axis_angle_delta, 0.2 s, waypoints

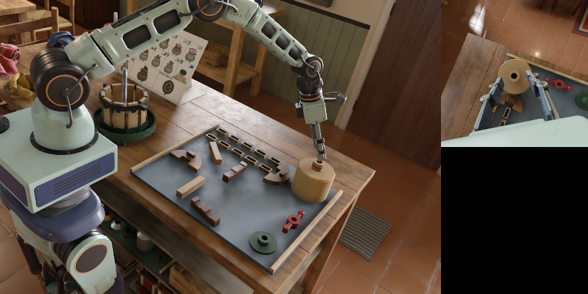R 648 -392 193, 23 -33 -92, -80 -60 1, 60. Base. Camera -375 -702 830, 69 45 -56, 63 -77 15

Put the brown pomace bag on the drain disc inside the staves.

position: 0.4 -0.3 -1.5
base: 0.0 0.0 0.0
